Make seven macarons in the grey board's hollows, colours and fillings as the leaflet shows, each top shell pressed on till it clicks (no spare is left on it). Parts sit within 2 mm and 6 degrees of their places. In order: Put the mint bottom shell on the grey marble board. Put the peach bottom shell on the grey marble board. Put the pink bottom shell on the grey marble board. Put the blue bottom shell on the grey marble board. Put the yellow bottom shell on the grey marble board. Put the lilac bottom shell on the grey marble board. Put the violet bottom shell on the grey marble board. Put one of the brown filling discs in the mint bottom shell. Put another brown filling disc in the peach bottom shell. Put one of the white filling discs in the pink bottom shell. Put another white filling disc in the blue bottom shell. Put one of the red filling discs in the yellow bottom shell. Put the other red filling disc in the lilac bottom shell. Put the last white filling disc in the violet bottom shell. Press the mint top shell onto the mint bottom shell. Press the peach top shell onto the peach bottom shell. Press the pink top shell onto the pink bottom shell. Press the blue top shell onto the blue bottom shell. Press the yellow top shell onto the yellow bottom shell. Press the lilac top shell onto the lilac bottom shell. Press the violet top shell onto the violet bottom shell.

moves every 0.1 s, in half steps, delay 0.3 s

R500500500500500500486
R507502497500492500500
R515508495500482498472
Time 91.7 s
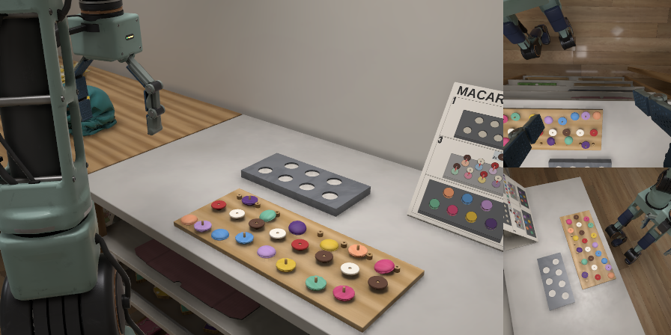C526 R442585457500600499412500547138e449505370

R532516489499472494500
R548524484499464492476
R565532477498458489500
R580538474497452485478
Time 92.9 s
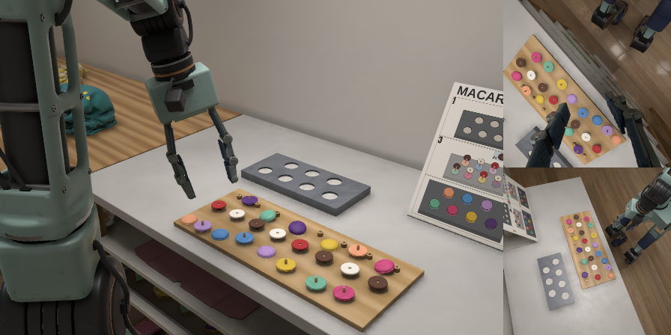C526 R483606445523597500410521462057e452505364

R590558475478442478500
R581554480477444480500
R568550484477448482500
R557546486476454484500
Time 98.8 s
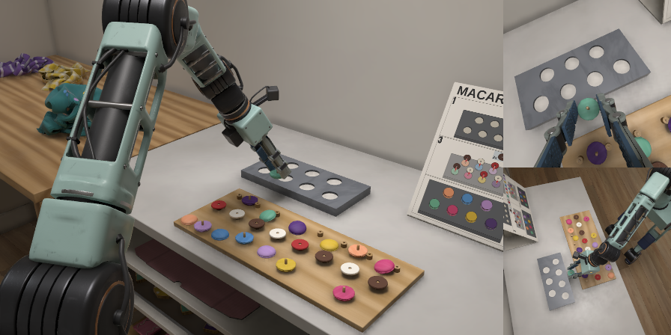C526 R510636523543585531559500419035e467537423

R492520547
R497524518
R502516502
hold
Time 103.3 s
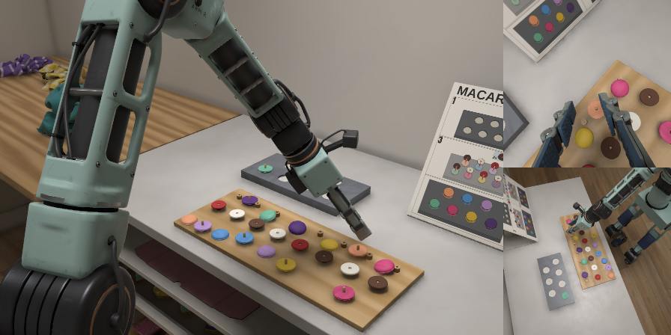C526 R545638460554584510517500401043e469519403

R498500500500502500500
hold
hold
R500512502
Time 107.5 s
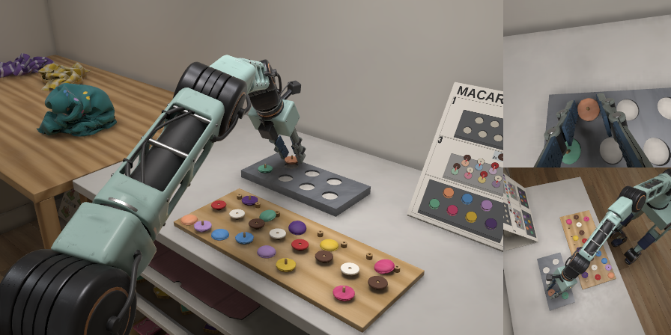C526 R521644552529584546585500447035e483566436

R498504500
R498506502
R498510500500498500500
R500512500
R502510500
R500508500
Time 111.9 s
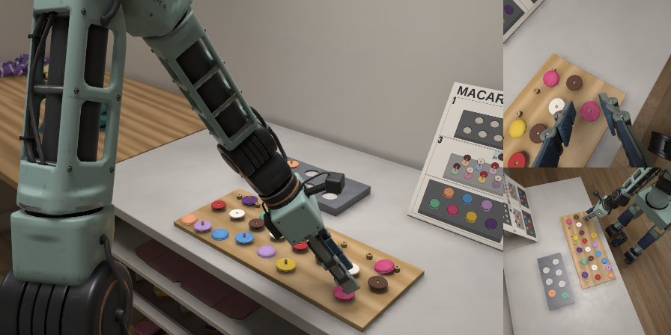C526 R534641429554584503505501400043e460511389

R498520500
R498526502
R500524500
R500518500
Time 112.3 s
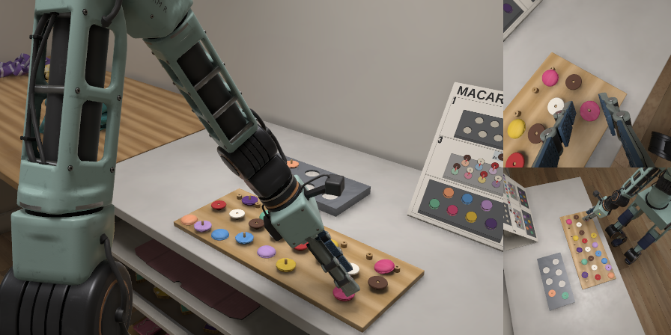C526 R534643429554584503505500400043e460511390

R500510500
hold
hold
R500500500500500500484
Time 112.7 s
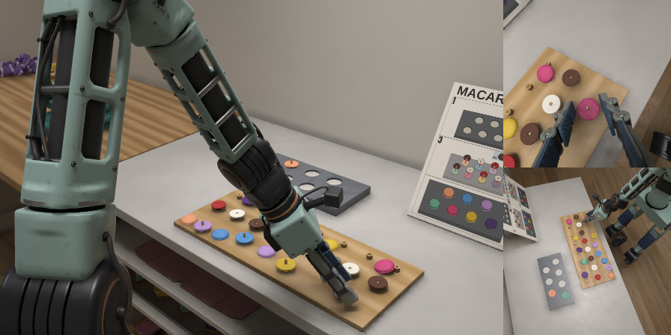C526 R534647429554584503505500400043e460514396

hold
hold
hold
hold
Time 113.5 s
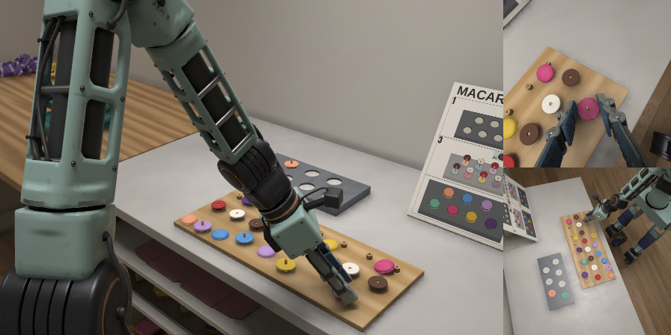C526 R534647429554584503505500400035e460514397

R487458587498488500500
R481474617498486500500
R477490628500482500500
R476498634502480500500
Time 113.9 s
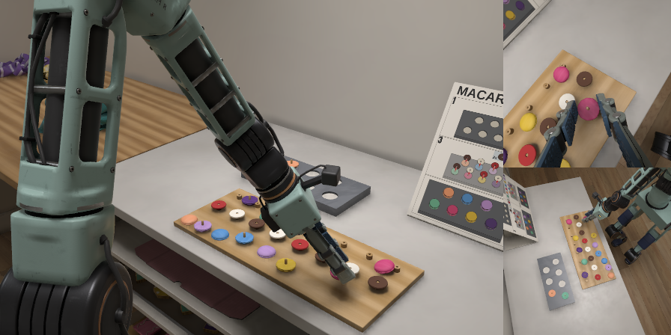C526 R533639436554584506510500400035e460511390

R476500636502482500500
R478500634502482500500
R479500632502482498500
R479498632502482498500
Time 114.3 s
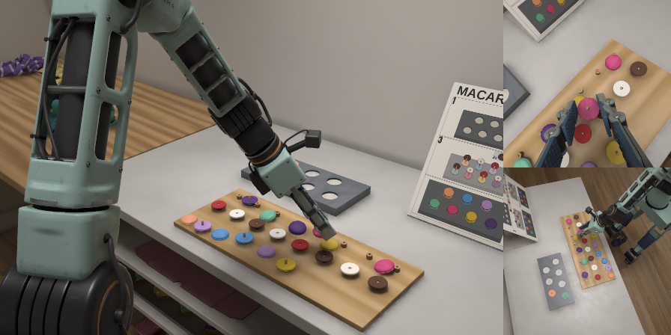C526 R528637464553584511522499402035e461515398

R478498634502480498500
R478498634502480500500
R478500634502482500500
R479502628502482498500
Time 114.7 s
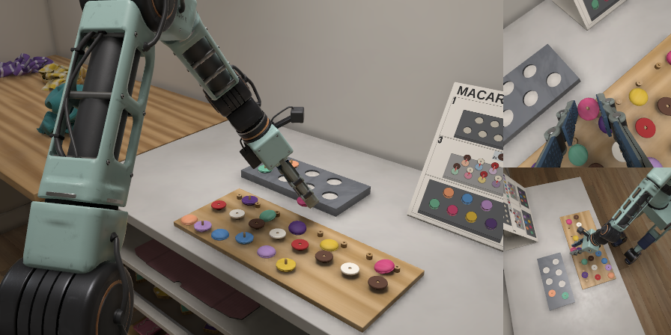C526 R523637493551584518534499406035e464524411

R480504624504482499500
R485512605504484499500
R490522579502488498500
R494528544502492498500
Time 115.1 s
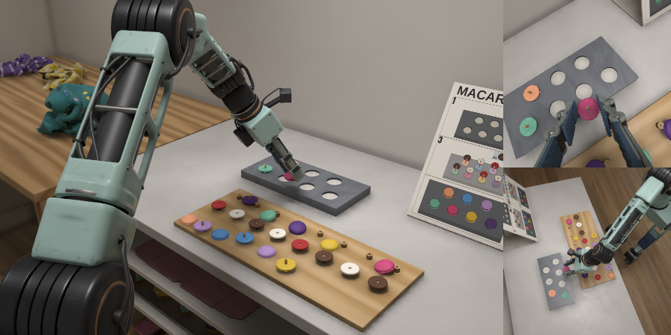C526 R517637521548585524546499411035e468538425

R497528516
R502516502
R502506500
hold
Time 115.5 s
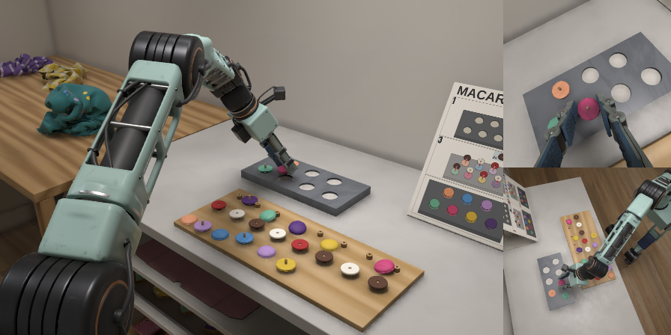C526 R515642536546584528553499415035e469553434

hold
R500502498
R500504498
R500506500
R500508500
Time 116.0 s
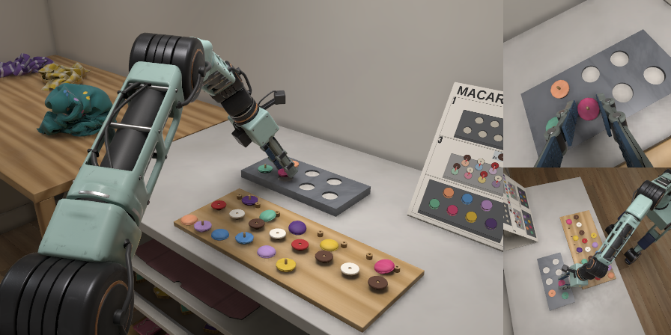C526 R515644536546584529553500415035e469553434

R500510500
R500510500
R500508500
hold
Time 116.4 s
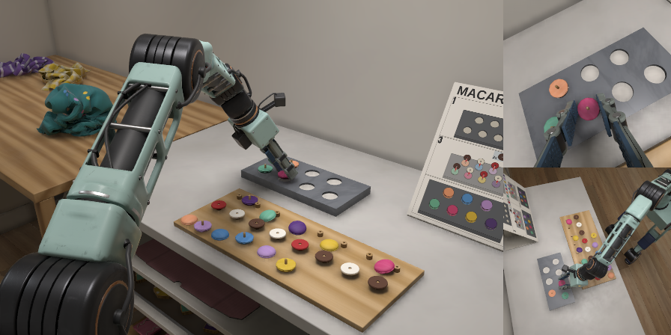C526 R515645535546584529553500415035e469554435

hold
R500502500500500500510
R500502500500500500508
hold
hold
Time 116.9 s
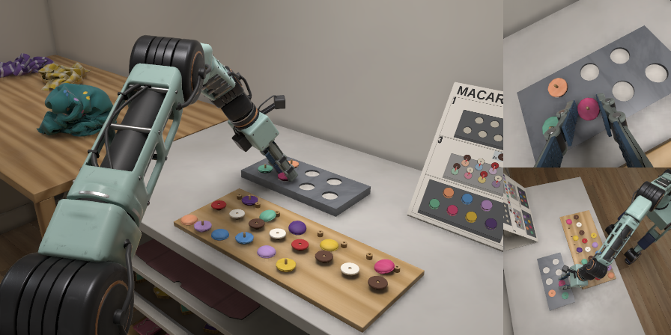C526 R515647535546584529553500415035e469554435

hold
hold
R499480496500498500500
R495458485500496500500
R482448450500492500500
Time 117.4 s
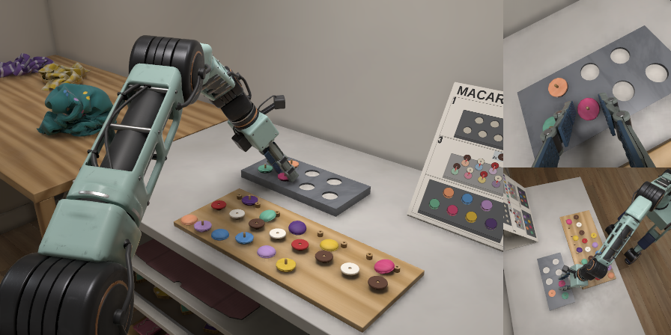C526 R515647536546584529553500415043e469554435

R467460413500488500500
R457476387500486500500e466392419
R451492376500486502500
R450502371498486502500
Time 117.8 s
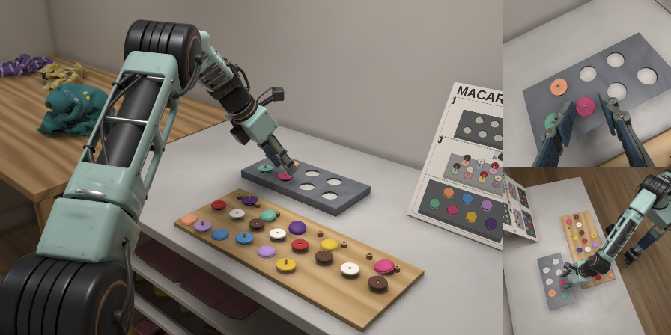C526 R514640531546584530556500417043e468545430

R452502372498486502500
R451502376498486502500
R452504380498486500500
R459508399496488499500
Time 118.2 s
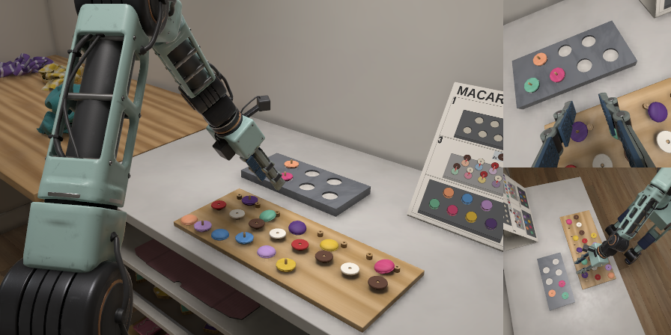C526 R504637505542583536565501424043e461524411

R466512419496490501500
R482520452498494502500
R492526478
R497520493498500500500
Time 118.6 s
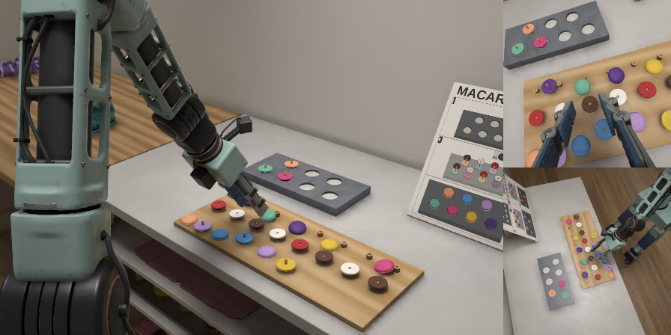C526 R494637479538583540572500431043e453513394

hold
hold
hold
hold
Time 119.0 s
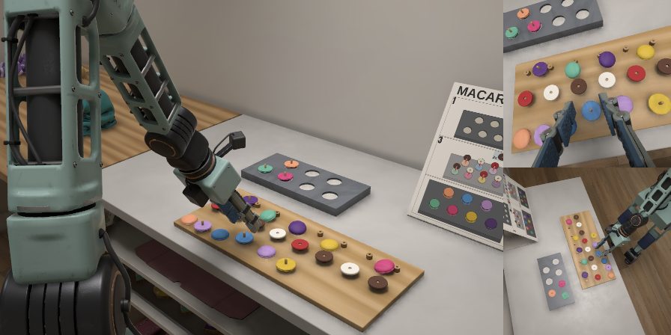C526 R492641472536584541574500433043e450512393

hold
R500512500
R500522500e477510524
R500528500e475514528
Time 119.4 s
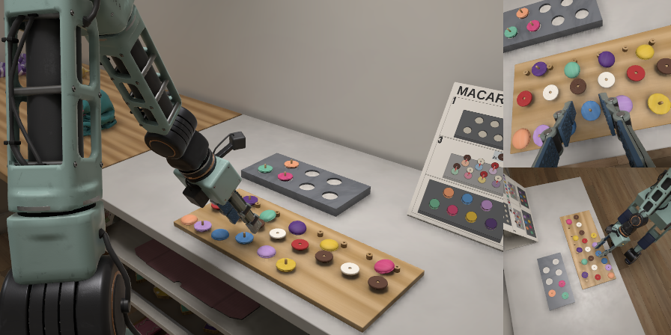C526 R492641472536584540574500433043e450512393

R498524500e482512523
R500518498e491508517
R500508500
R500502500
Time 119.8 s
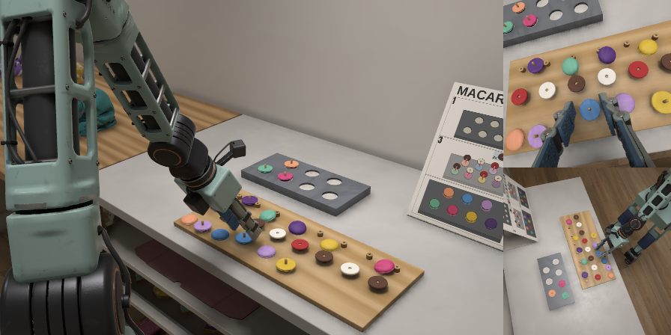C526 R492646472536584540574500433043e447514397

hold
hold
R500500500500500500484
hold
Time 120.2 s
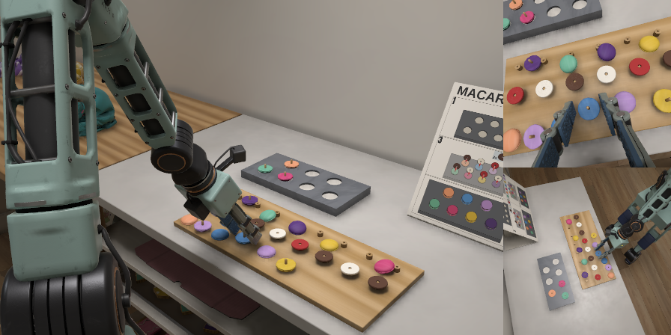C526 R492647472536584540574500433043e445515399

hold
hold
hold
hold
hold
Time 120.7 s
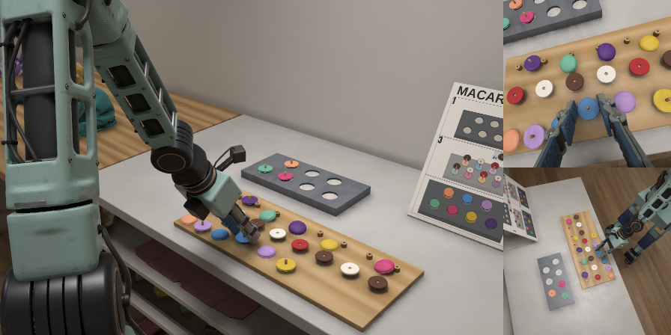C526 R492647472536584540574500433036e445515399

hold
R504480503
R506460509
R522452536
R544458571
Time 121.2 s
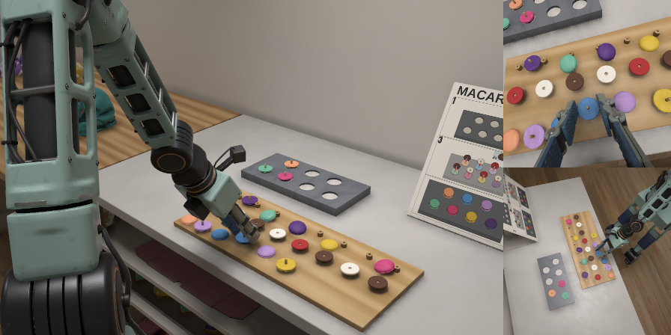C526 R492647472536584540574500433035e445515399

R558474598
R568488612
R571496616
R571498616
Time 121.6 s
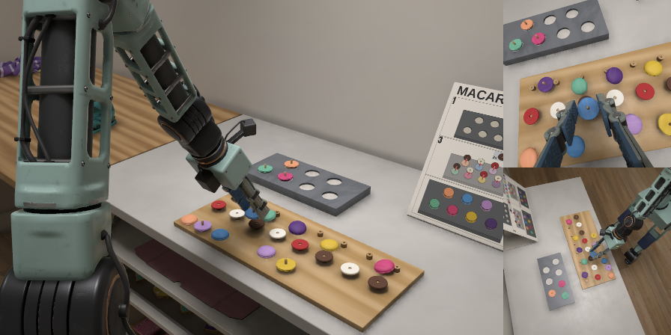C526 R498638483536584540574500433035e454514396

R571498616
R572498618
R571500616
R568504612
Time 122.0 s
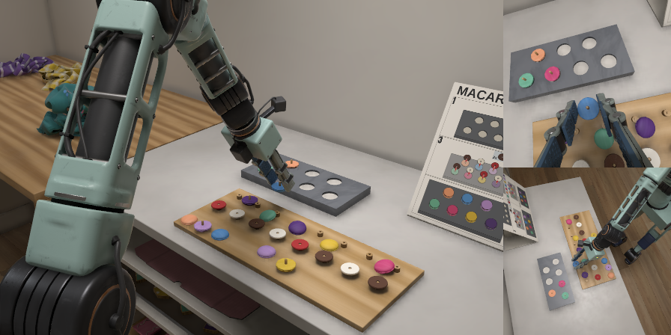C526 R513637508536585539574500433035e469524409

R558512598
R547522577
R528528548
R509532520
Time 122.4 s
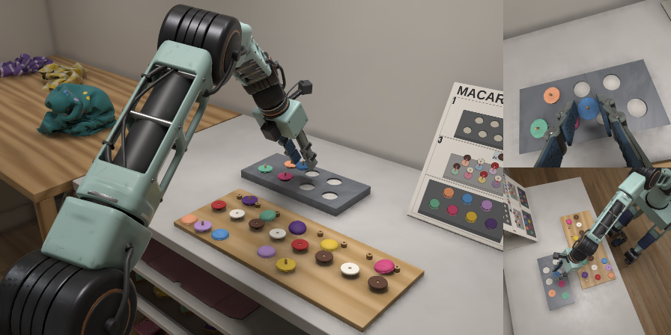C526 R527637532535585539574500433035e483543423

R499522504
hold
R500500500500500498500
hold
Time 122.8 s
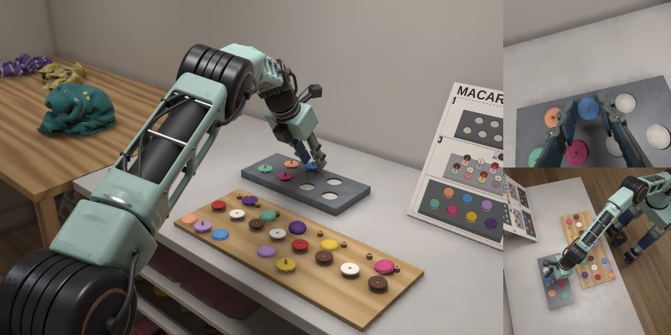C526 R532643541536584540574500433035e486558431

hold
hold
R498504500
R498506500
R498508500
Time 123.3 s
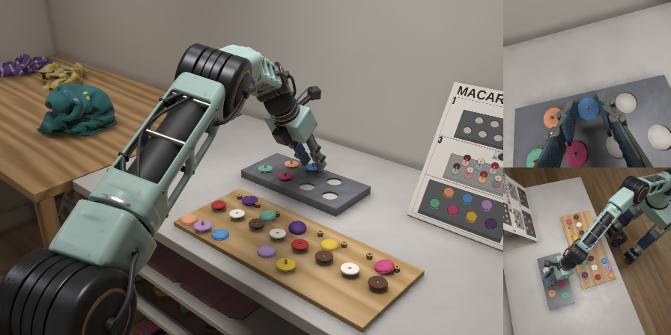C526 R532644541536584540574500433035e485558431

R500510500
R500510500
R500510500
hold
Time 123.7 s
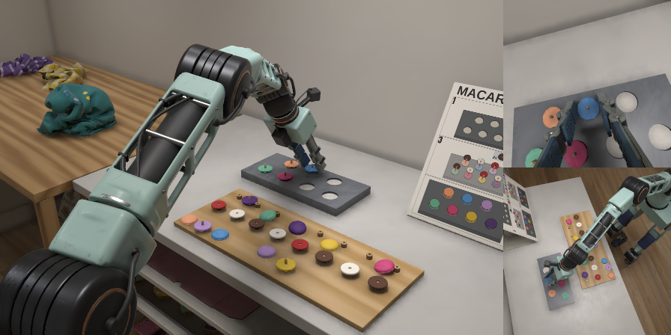C526 R532645541536584540574500433035e485558431

R500504500
hold
hold
R500502500500500500510
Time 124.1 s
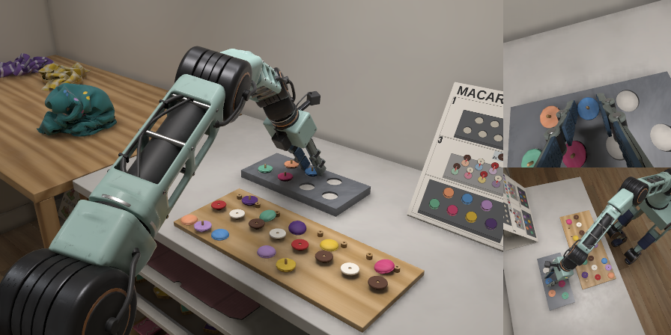C526 R532647541537584540574500433035e485559432

R500502500500500500508
R500502500
hold
hold
hold
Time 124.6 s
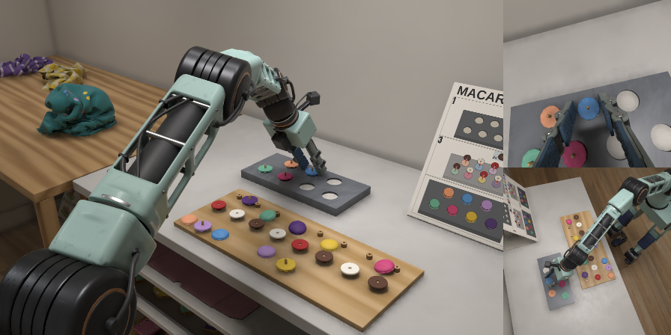C526 R532647541537584541574500433045e485559432

R499480496500502500500
R496460487500504500500
R488450453500510500500
R479462415500516500500
R473476388500518500500
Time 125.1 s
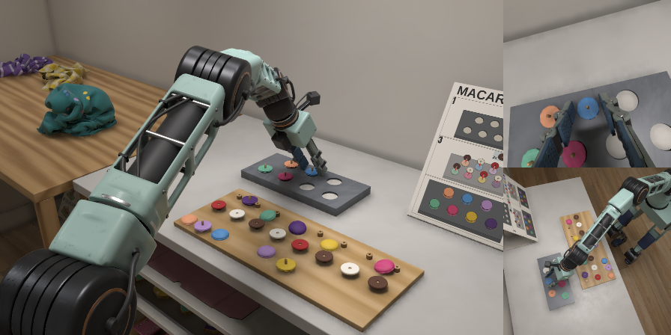C526 R532646540537584540574500433043e485558431

R470490373498520502500
R470500369498520502500
R468502368498520502500
R468502368498522502500e438440446
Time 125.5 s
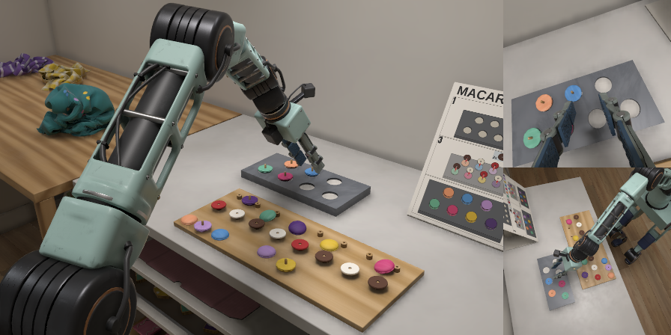C526 R528637524541583537567500426043e479540422

R468502370498522500500
R468502370498522500500
R470502369496522501500
R472502373496520501500
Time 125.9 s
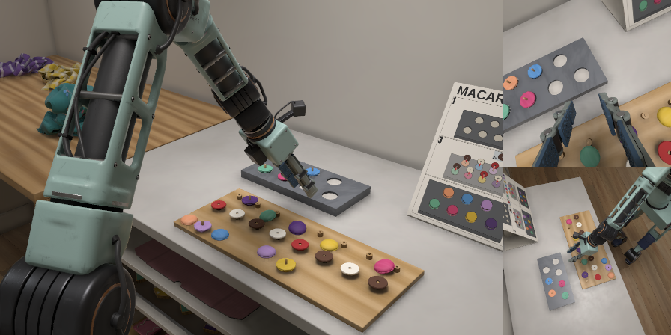C526 R522637496545584531555501417043e467523409

R473504379498520502500
R476508396498518500500
R482512418498514500500
R488520451496508499500
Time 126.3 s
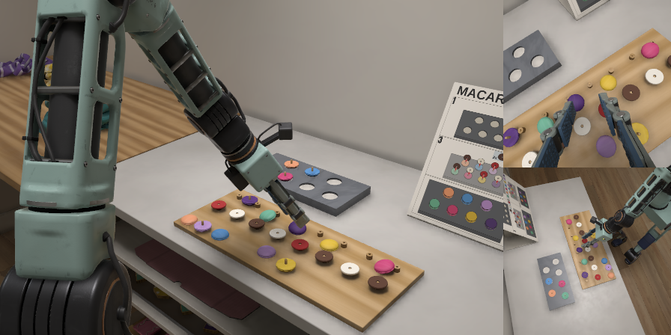C526 R515637468549584524542501409043e456514396

R496522479498504502500
R499518494
R500506498498502500500
hold
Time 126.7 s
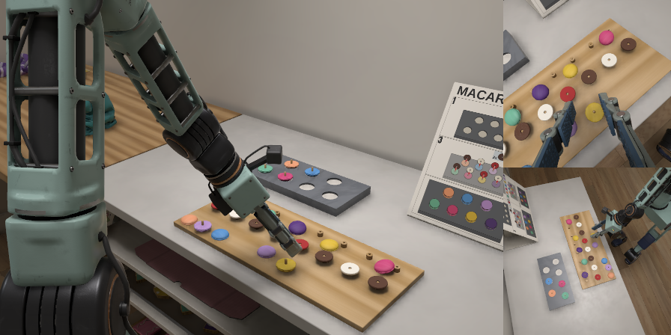C526 R511639450552584519533501406043e453510388

hold
R500512498
R500522498
R500526500
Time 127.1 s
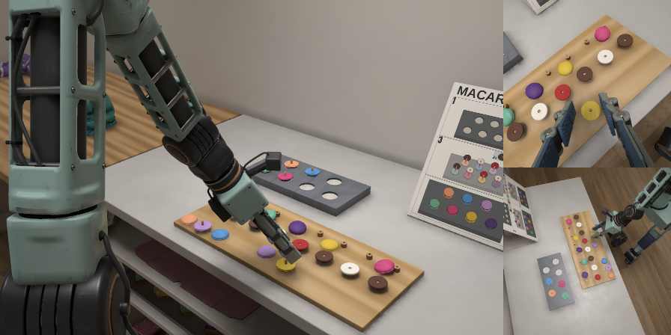C526 R511641449552584517532500405043e453511390

R498524502
R500518500
R500510500
hold
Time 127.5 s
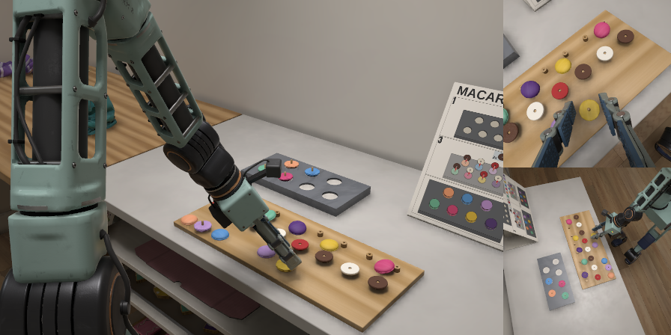C526 R511645449552584517532500405043e452513394

hold
hold
R500500500500500500484
hold
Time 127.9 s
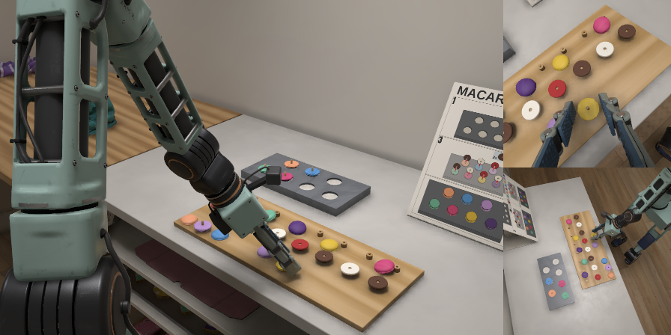C526 R511647449552584517532500405043e452514397

hold
hold
hold
hold
hold
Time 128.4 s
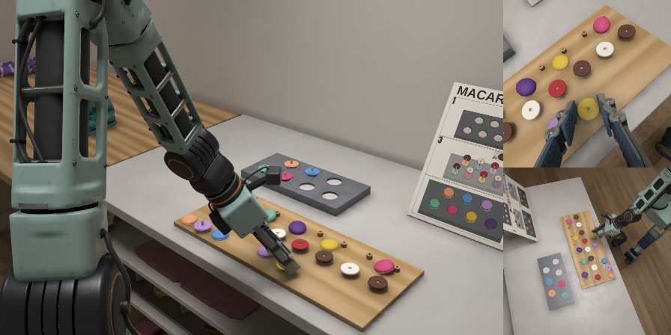C526 R511647449552584517532500405035e452514397

hold
R501478504
R504456513500498500500
R510452544500496500500
R520460585500494500500
R525476612500494500500
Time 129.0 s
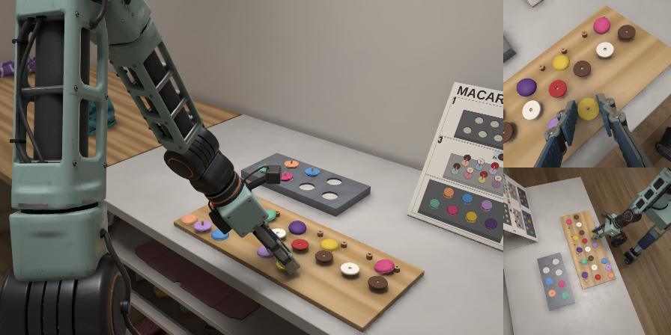C526 R511646450552584517532500405035e452513395

R529488623500494500500
R530496627502492498500
R530498631502492498500
R530498631502492498500
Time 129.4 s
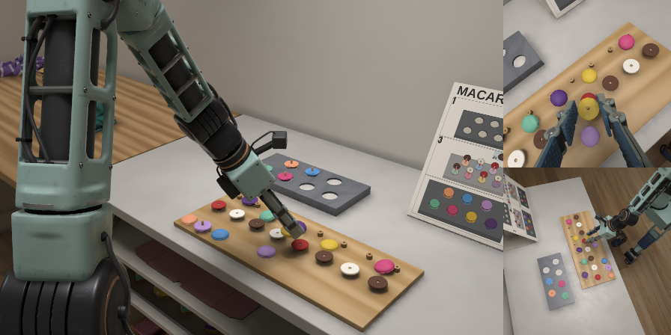C526 R514637466551584519535499406035e456514397

R530500629502492498500
R531502625502492498500
R527504621502492498500
R523514600504492499500
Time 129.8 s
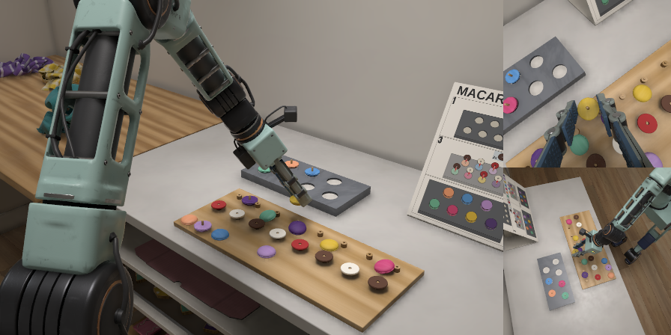C526 R520637494550584520540499408035e464525412

R519522576504494499500
R513528543
R503528515
R500518502
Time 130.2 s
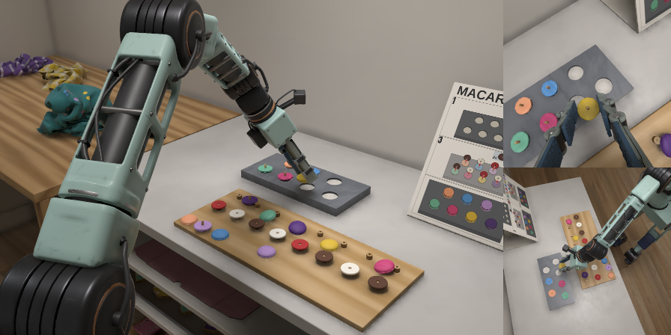C526 R526639519548585523544499410035e472541426

R498506500500498498500
hold
hold
R500502500
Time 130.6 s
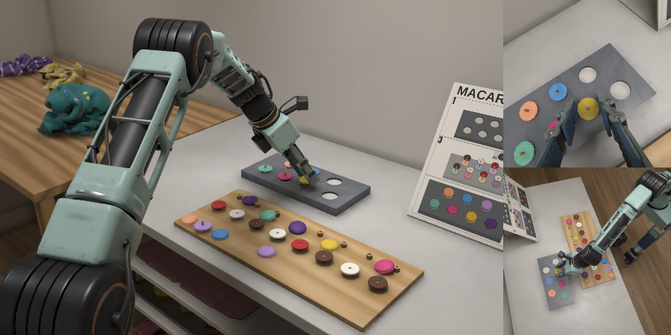C526 R527644524548584525545500411035e473547430

R500504500
R500508498
R500510498
R500510500
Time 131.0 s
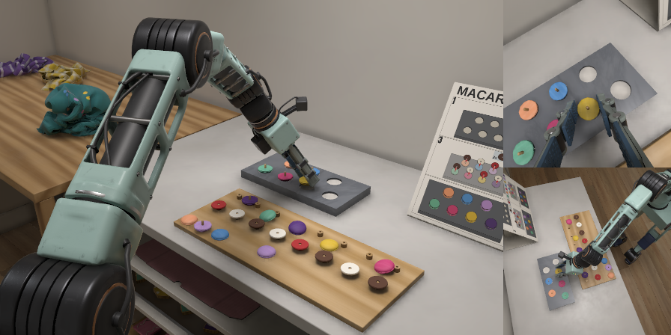C526 R527644524549584525546500411035e473547430

R500510500
hold
R500502500
R500502500
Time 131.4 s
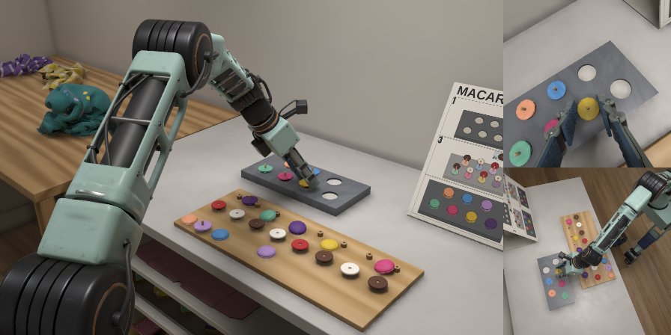C526 R527646524549584525546500411035e473548430

hold
hold
R500502500500500502510
R500502500500500502508
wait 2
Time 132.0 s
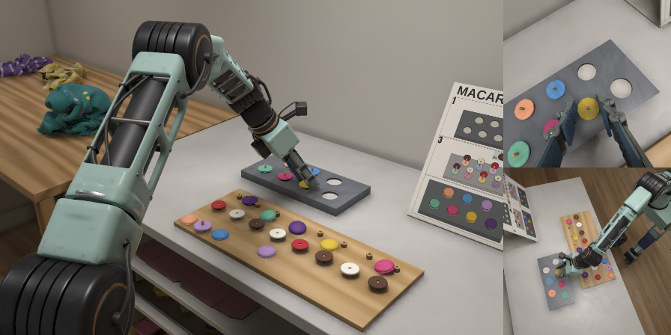C526 R527646524549584525546500411035e472548431

hold
hold
R496480497500502500500
R486458489500504500500
R453450469502508500500
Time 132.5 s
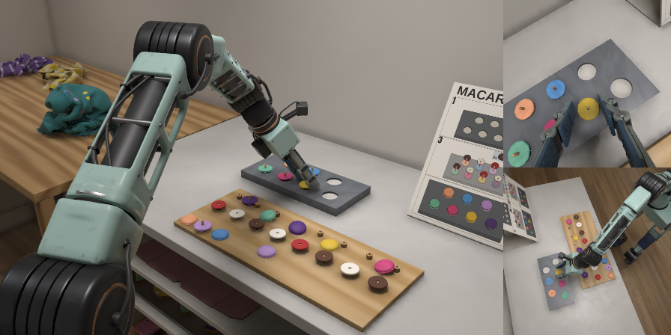C526 R527647524548584525546500411043e473548430

R418462447500512500500
R396478433498514500500
R387492425498516500500
R386500421498518500500e423454466
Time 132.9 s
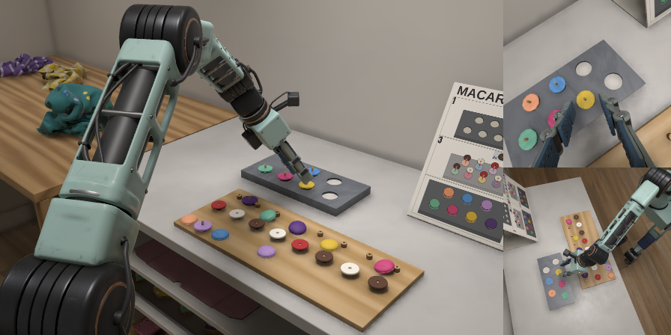C526 R520639519549584523542501409043e469542427

R384502423498516500500
R385502425498516502500
R389504426498516502500
R406506437498514500500
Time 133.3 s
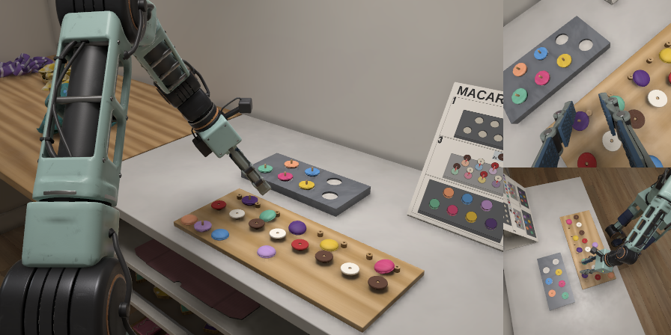C526 R496637503552584518532501405043e454530419

R424510448498512500500
R453518467498508502500
R478524486
R492518497
